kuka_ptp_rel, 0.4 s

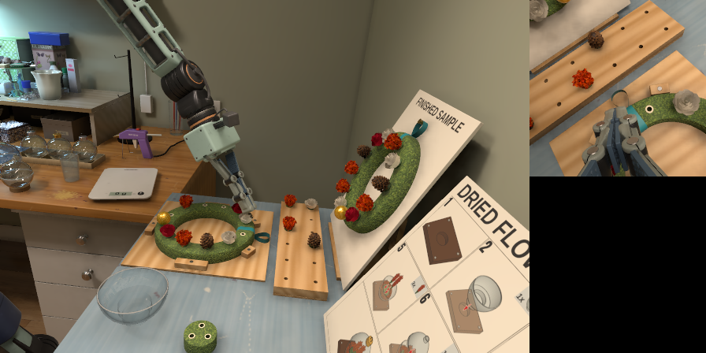R joints -44 49 -33 106 -27 18 -87, 599 40 56, 41 -40 -82, -70 -71 -1, 0. Torso joints 395. Camera 415 -603 410, 30 87 -40, 95 -29 7

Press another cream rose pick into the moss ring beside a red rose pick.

PTP_REL {A1 5.16, A2 -3.40, A3 1.76, A4 -0.19, A5 -3.19, A6 -1.89, A7 -5.86}
GRIP(40.0)
